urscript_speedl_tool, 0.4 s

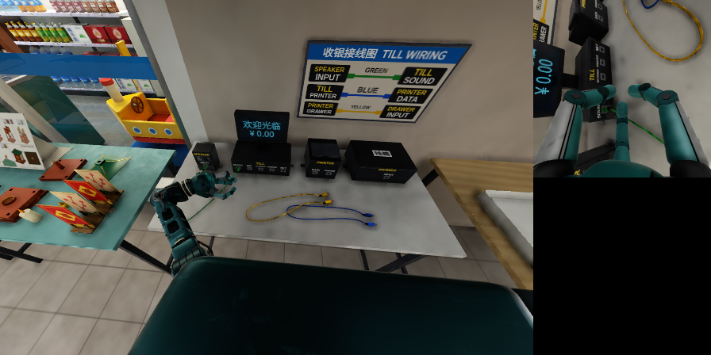R -142 569 444, 74 53 42, -46 85 -26, 22, tips 0 -19 152, 17 10 152, -17 10 152. Base. Head -85 50. Camera 1488, 0 77 64, 100 0 0

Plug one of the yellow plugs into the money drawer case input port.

speedl(in_tool([0.000, 0.000, 0.000, 0.00, 0.00, 0.00]), a=5)
rq_move(216)
set_thumb([0.000, 0.000, 0.000])
set_index([0.000, 0.000, 0.000])
set_middle([0.000, 0.000, 0.000])
set_base([-0.312, 0.000, 0.005])
set_head([0.00, 0.00])
